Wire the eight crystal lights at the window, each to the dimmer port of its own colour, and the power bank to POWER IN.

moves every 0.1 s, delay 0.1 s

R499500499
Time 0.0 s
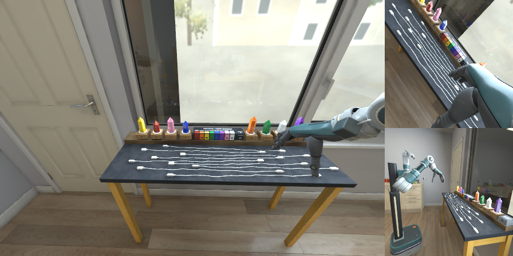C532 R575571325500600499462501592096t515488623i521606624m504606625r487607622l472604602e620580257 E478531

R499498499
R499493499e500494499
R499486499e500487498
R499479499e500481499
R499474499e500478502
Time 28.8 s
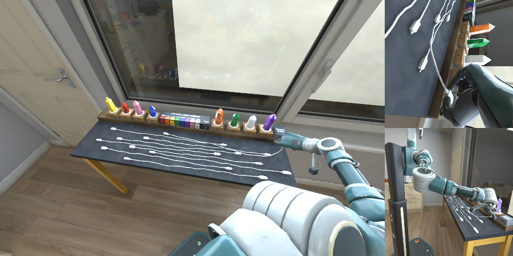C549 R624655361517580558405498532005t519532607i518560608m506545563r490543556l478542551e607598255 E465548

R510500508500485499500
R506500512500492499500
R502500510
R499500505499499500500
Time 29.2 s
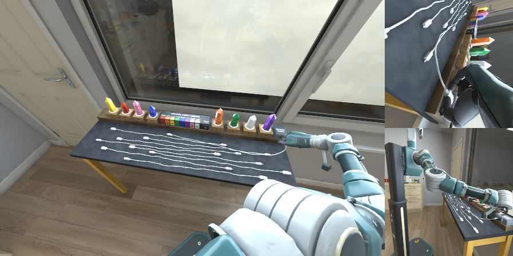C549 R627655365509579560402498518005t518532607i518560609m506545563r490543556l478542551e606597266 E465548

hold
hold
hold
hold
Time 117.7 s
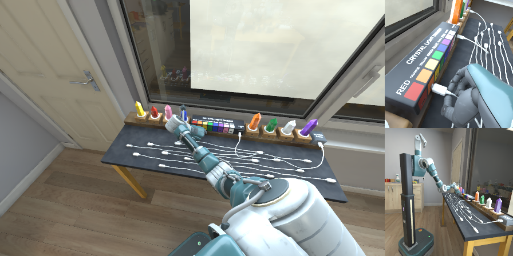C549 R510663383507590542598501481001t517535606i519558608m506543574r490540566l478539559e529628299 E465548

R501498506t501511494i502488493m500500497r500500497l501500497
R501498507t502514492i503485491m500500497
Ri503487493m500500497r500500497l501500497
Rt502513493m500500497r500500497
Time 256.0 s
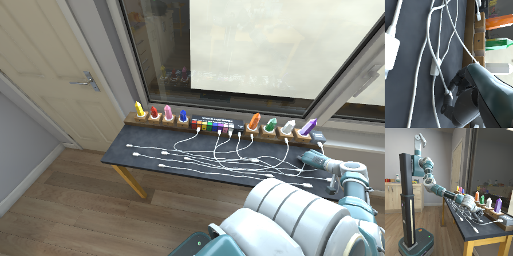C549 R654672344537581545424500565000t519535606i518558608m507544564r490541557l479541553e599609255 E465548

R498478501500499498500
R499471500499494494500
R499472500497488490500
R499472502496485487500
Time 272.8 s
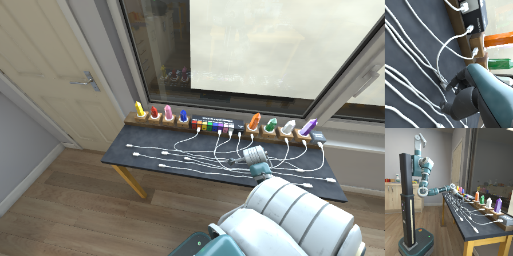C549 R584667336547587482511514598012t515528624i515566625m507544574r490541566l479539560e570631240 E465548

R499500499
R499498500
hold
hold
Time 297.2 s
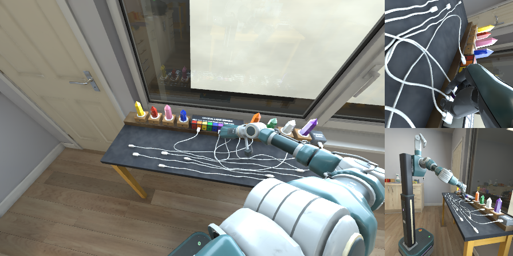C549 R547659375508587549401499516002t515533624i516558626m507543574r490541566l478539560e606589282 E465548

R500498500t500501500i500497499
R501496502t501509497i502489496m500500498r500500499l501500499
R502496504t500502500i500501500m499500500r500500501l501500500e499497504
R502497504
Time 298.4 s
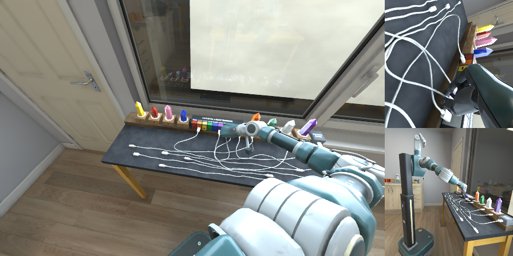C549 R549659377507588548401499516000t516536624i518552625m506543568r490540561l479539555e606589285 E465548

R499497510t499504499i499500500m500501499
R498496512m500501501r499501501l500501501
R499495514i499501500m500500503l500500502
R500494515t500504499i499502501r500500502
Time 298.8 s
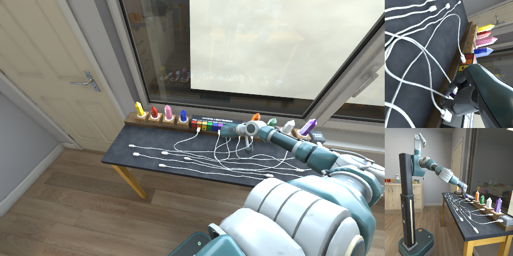C549 R548658378507588548401499516000t516535625i518552624m506544568r490541561l479540555e605589286 E465548

Rm500500502r500500502l500499502
Rt499503499m500500502r500500502
hold
R502497511r500500501l500500501
Rm500500501r500500501
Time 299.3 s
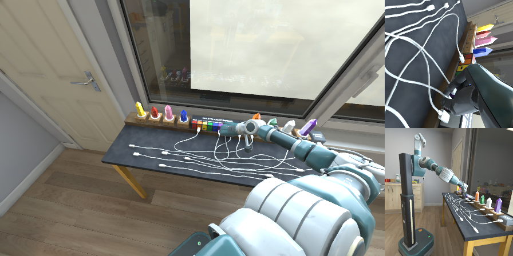C549 R548658379507588547401499516000t517535625i518552625m506544572r490541564l478539558e605589287 E465548

hold
R501497509t498502499i499502500m500500501r500500501l501500501
R501497505t499501500i499504501m500500501r500500501
R500498501t498500500i498506501m500500502r500500502l500500501
R498498497t498499500i498506501l500500501
R497494493i498504500
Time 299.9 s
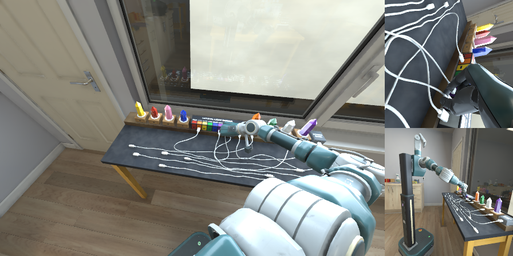C549 R548658377507587548401499516000t517536624i517556626m506543573r490541565l479539559e606588285 E465548

R497486493i499503500
R497480491
R497478490
R498483491i500499500
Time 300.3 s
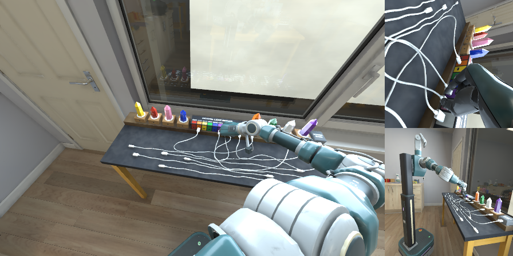C549 R547653375508587549401499516002t515535624i516559626m506544574r490541566l479539559e608585282 E465548

R499490494i500499500
hold
hold
hold
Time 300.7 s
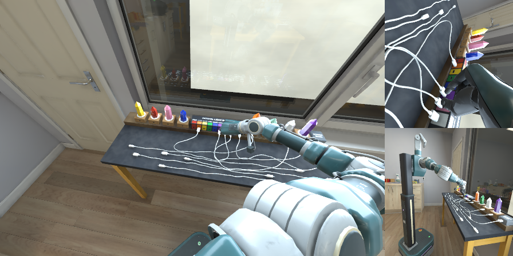C549 R547649373508587549401499516002t515535624i516559626m506544574r490541566l479539559e609585280 E465548

hold
Ri500501500
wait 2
Rt500499500i499503500
Rt500489502i499514502
Rt500473502i499530502
Rt500461500i499539499
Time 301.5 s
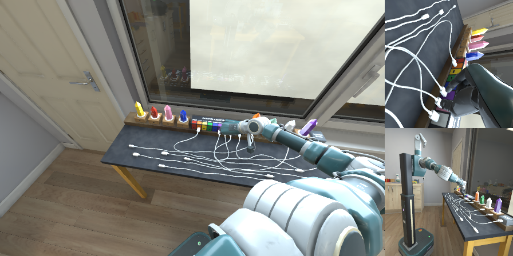C549 R547649373508587549401499516021t515523626i515574628m506544574r490541566l479539559e609585280 E465548

Rt501465497i501531496
hold
hold
hold
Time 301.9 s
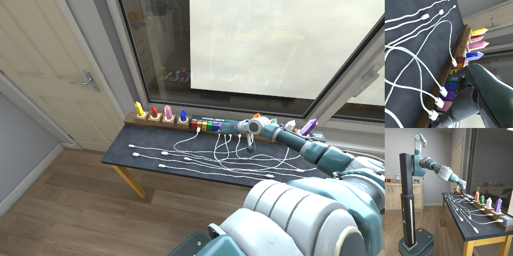C549 R547649373508587549401499516069t515489623i516603625m506544574r490541566l479539559e609585280 E465548

hold
R488499496499501501500t499505501i499494501
R477499494499502502500t499511501i499489501e498496510
R463499495497507505500t500513501i500490500e495499516
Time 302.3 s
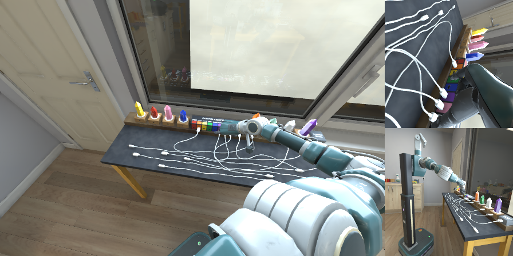C549 R543649372507587548402498518061t515494624i515596627m506544574r490541566l479539559e608584282 E465548

R454500497495511507500t500511498i500494498e489512517
R446499498493514509500t500510492i500493490
R443499498493515510500t500512485i500489483
R442499498493515510500t501510485i501490484
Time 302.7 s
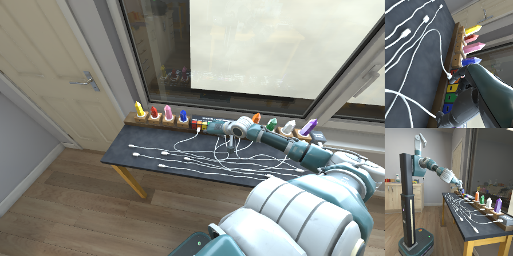C549 R521650371506592538408490538034t515512614i515580613m506544574r490541566l479539559e601594288 E465548

R441499498494515510500t501510489i501491491
R442499499494515510500t502511495i502490497
R442499498494515510500t501510498i501489500
R443499499494515510500t500508500i500498500
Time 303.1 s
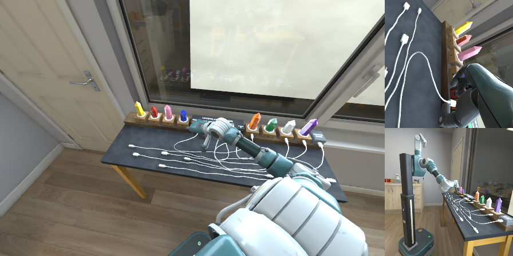C549 R501650370501595530419484556018t517523606i517569607m506544574r490541566l479539559e582615290 E465548

R443498498494515510500t499501499i500498499m500500499r500500499
R444499498493515509500t499495500i500498500m500500501r500499500
R445499498493515509500t501499500i501495500m500500501
R444499498494515509500t501502501r500500501
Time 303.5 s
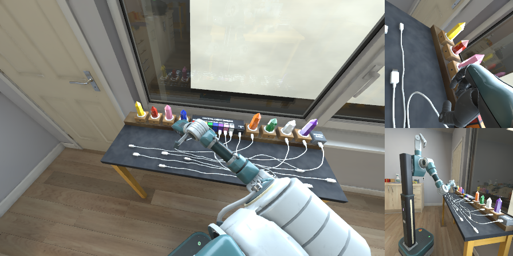C549 R478650370494598521435481573017t516523606i517566608m506543574r490540566l479539559e558629291 E465548

R444499498494515510500t501504500i500498500
R444499498494515510500t501505500
R445500497494515509500t500503499i500496499m500500499r500500499e443505498
R445500497494515509500t501508497i502491496m500500497r500500497l500500498e454497507
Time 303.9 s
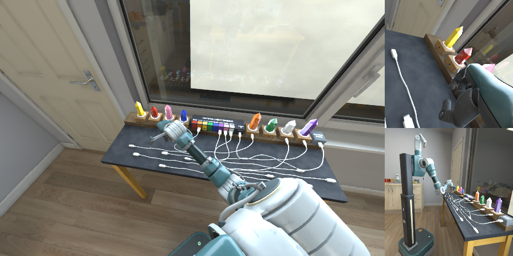C549 R456650369485598513455481587010t518529606i518564607m506544574r490540566l479539559e534633289 E465548

R445500497494515509500t500501500i500500501m499500500r500500499l500500501e464490516
R445500498494515510500i499504502m500500501r500500501l500500501e468486522
R445500497493515510500i499505502e467483522
R445502497493515510500e465480521
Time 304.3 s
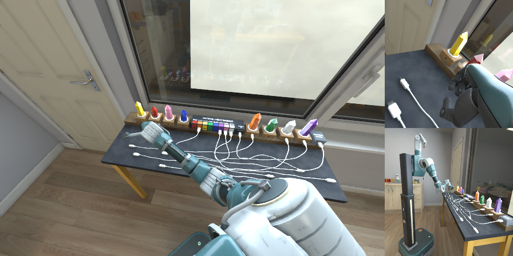C549 R433651368475596509477485596008t518530606i518564608m506543574r490540566l478539560e520628296 E465548

R447505497493515510500e464478519
R456516497493515510500e469482514
R468525498494515510500e473488504
R483532498494515509500
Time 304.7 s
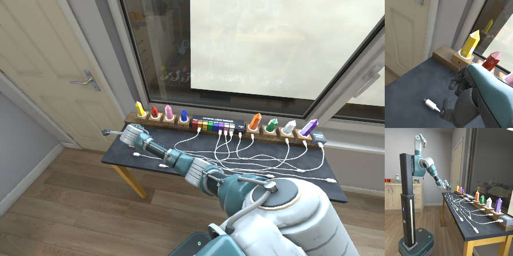C549 R415657367464593506499493600009t518530606i518564608m506543574r490540566l478539560e508621301 E465548

R494531498494514509500
R500527497495511508500
R501520498496508505500
R500510499
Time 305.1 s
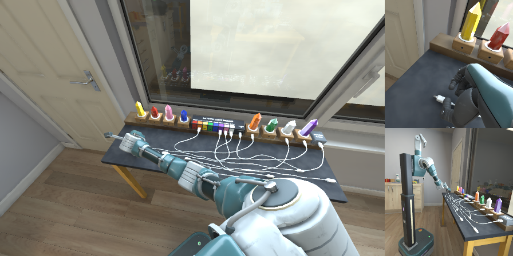C549 R413668367456590506516502599009t518530606i518564608m506543574r490540566l478539560e503623297 E465548

R499503499500501501500
hold
R501499498500500500500
hold
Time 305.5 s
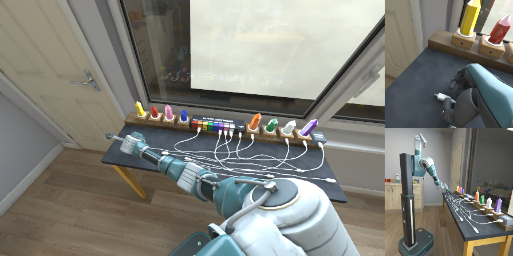C549 R413669367455589506517502599009t518530606i518564608m506543574r490540566l478539560e503623296 E465548

R500499499
R500501499
R499502498
R500504497
R500504497
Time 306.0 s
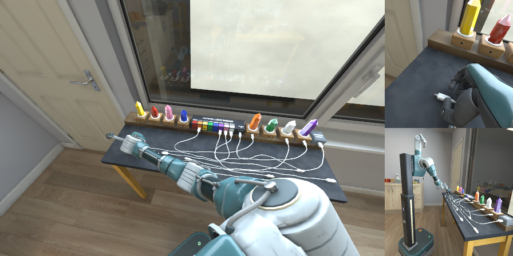C549 R413669367456589506517502599009t518530606i518564608m506543574r490540566l478539560e503623296 E465548

R500505497
R499505497
R500506498
R500505498
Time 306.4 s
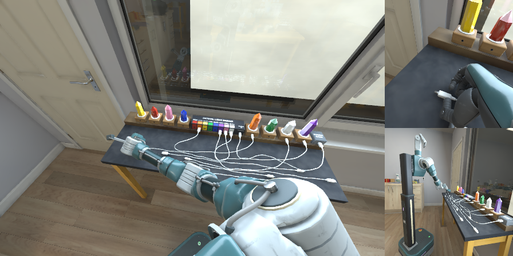C549 R413672366456589506517502599009t518530606i518564608m506543574r490540566l478539560e503623296 E465548

R500505499
R500505498
R500505499
R500505498
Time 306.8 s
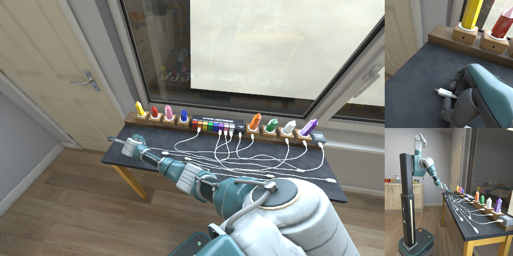C549 R413674366456589506517502599009t518530606i518564608m506543574r490540566l478539560e502623295 E465548

R499504499
R500505499
R500499499
hold
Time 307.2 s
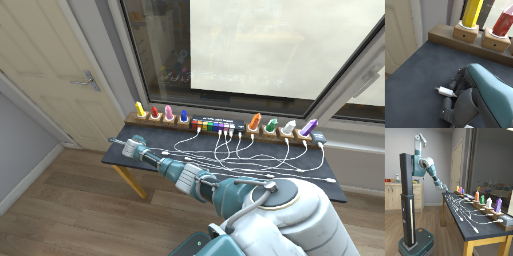C549 R413675367455589506517502599008t518530606i518564607m506543574r490540566l478539560e502623295 E465548

hold
hold
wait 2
Rt500503500i500497500
Rt500505500i501495500
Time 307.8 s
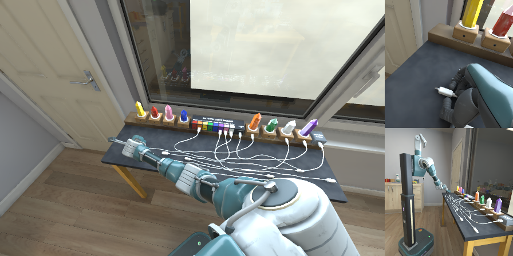C549 R413675366456589506517502599008t518530606i518563608m506543574r490540566l478539560e502623295 E465548

R500498499
Ri501495500
Rt500502500i500495500
Rt500501498i500496498
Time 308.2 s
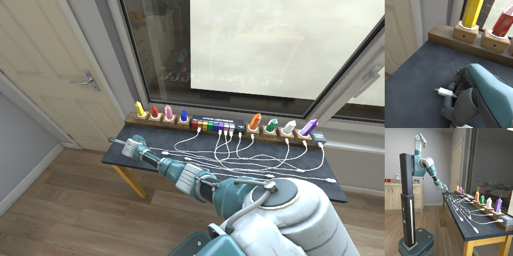C549 R413675366456589506517502599002t518534607i519559608m507543574r490540566l478539560e502623295 E465548

Rt501511493i502489492m500500497r500500497l501500498
Rt503520487i504482486
Rt503521487i505481486m500500497r500500497l501500497
Rt503523486i505479485m500500497r500500497
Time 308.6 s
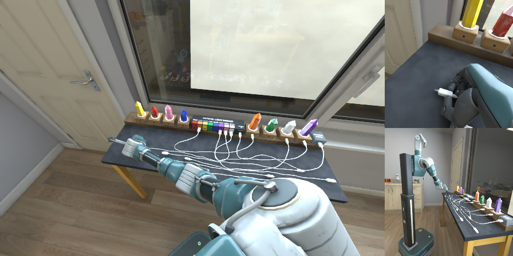C549 R413675366456589506517502599001t518534606i519557607m507544572r490540564l479539558e502623295 E465548

Rt503524485m500500497r500500497l501500498
Rm500500497r500500497l500500498
Rm500500497r500500497l500500498
R501499498
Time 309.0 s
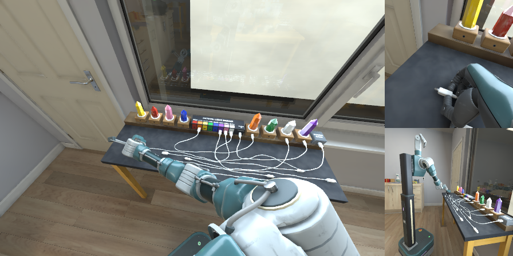C549 R413675366456589506517502599001t518535607i518557608m507544568r490540560l479539555e502623295 E465548

Ri505478483m500500497r500501497l500501498
hold
hold
R500489499t502523484m500501498r499501499l500501498
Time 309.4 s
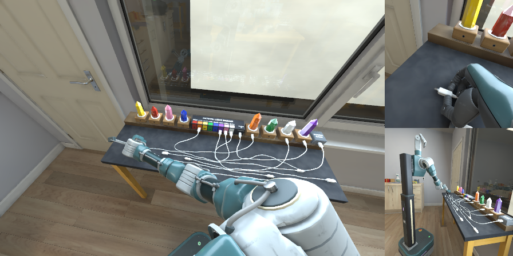C549 R413675366456589506517502599000t518535607i519557608m507544565r490541557l479540553e502623295 E465548

R500477499500501500500
R501470499498508502500
R502471499496515504500r500502499
R503470500496519506500e491496500
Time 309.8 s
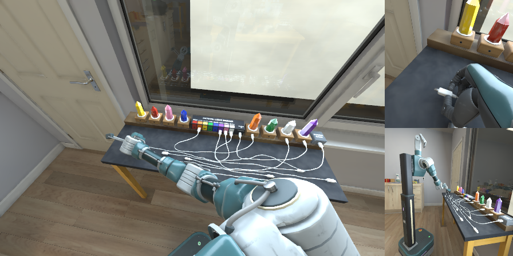C549 R414666366455589507523504597001t518535607i519557608m507545563r490542556l478541551e502623294 E465548

R506469501496520506500e495494507
R514473505496520506500e500495508
R522480508495519506500e506497509
R528490510495519506500e511499509
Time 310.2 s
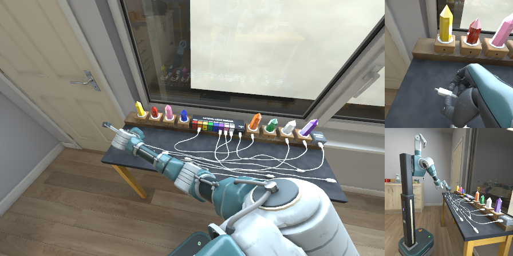C549 R419654369450585516551514585001t518535607i519557608m507545563r490543556l478541551e502622297 E465548

R531497511495519506500e514499511
R531501511496520506500e514499511
R531501511496520505500e512499509
R531500511495519505500e513498510
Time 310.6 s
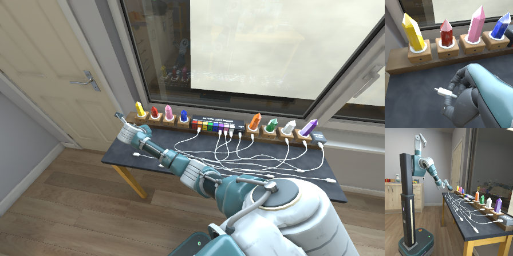C549 R431654374449582525571523567001t518535607i519557608m507545563r490543556l478541551e508622300 E465548

R531499511495519506500e512498509
R532499512495519506500e512498508
R531501511495520506500e512497509
R531500511496520506500e511497509
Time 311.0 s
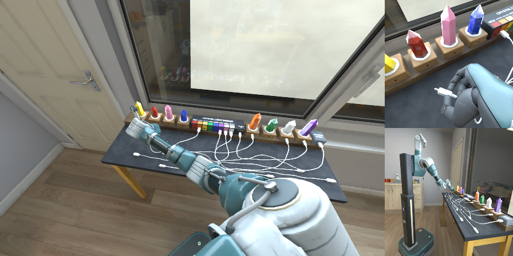C549 R444654379450580533583534544001t518535607i519557608m507545563r490543556l478541551e513622304 E465548

R529500511496520506500
R528501510495519505500
R525502509495519505500
R522504509496519505500
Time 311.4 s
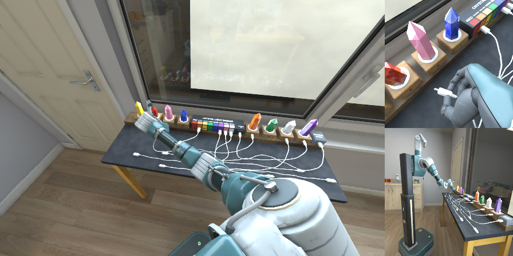C549 R454654383454579540589541521001t518535607i519557608m507545563r490543556l478541551e515621305 E465548

R519506509496520506500
R513510508496520506500
R507512507496519505500
R503514505497513503500
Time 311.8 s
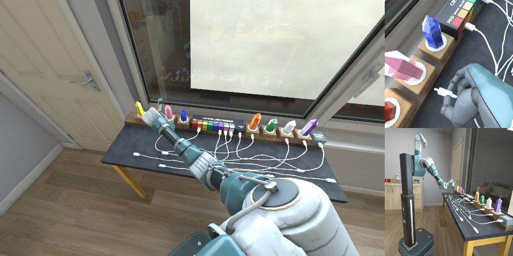C549 R461658387459578547587549494001t518535607i519557608m507545563r490543556l478541551e511620305 E465548

R501513505499506502500
R501509503500502501500
R501503500
hold
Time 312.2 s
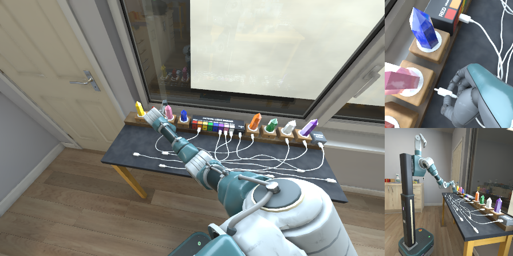C549 R461662390462578549585551485001t518535607i519557608m507545563r490543556l478541551e510619305 E465548

R500499498
hold
R499499501500501500500
R498498504499502500500
R497497505499502500500
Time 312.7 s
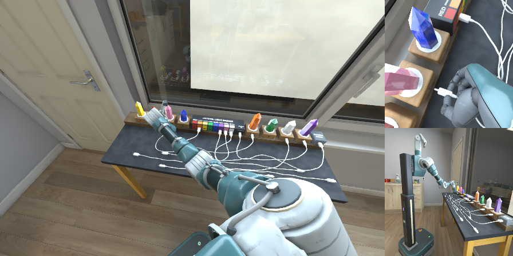C549 R461662390463578549585551484001t518535607i519557608m507545563r490543556l478541551e509618306 E465548

R498498504
R500499502500501500500
R501499502
R501498502
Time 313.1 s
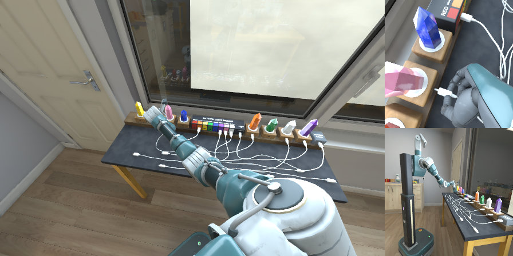C549 R461662392463579550584551482001t518535607i519557608m507545563r490543556l478541551e507616308 E465548

R501499502
R501499502
R502499503
hold
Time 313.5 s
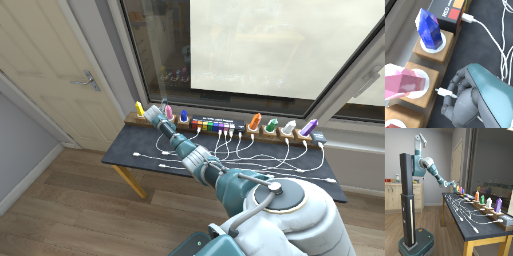C549 R461662393463579549584551482001t518535606i519558608m507545563r490543556l478541551e507616308 E465548

hold
hold
R501498503t503525483i506475480
R501497504500501500500t503525482i506475479
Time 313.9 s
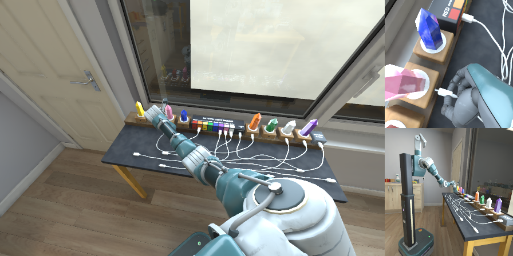C549 R461662393463579549584551482001t517535606i519558608m507545563r490543556l478541551e507616309 E465548

R501497504t504525482
R500498503500501500500
hold
hold
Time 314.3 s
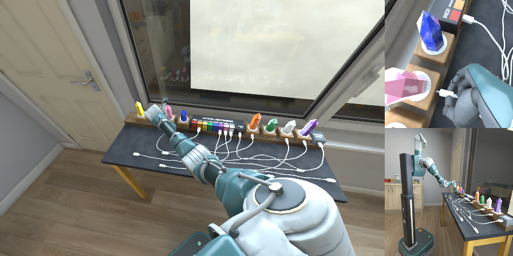C549 R462662394464579549584550480001t515536606i518558609m507545563r490543556l478541551e507614309 E465548

hold
R500497502500501500500t506525482i506474478
R500497503499502500500t506526481i506474477
R500496504499503501500
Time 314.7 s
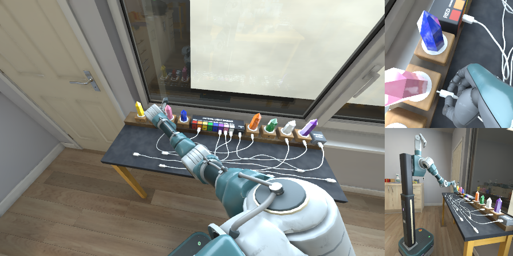C549 R462662394465580549584550479001t515536606i519558609m507545563r490543556l478541551e506614310 E465548

R501496505499503501500
R502496507499503501500
R502496507499503500500
R501497506499503500500
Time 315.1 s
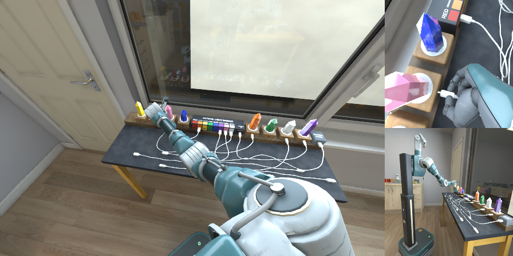C549 R462662396466581549583550474000t514536606i519558609m507545563r490543556l478541551e504611312 E465548

R501498505499503500500
hold
hold
hold
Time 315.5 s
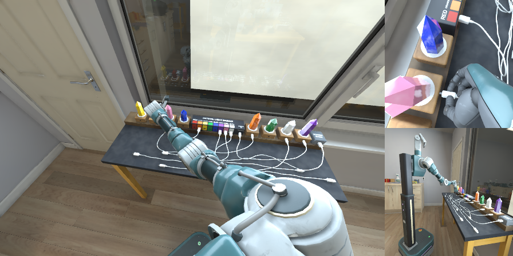C549 R462661396468581548582550471000t514536606i519558609m507545563r490543556l478541551e503610313 E465548

R500499503t505514492i503484490
R499499501t501500500i500499500
R498499499t500499500i500501500
R498499496t500498500i500502500
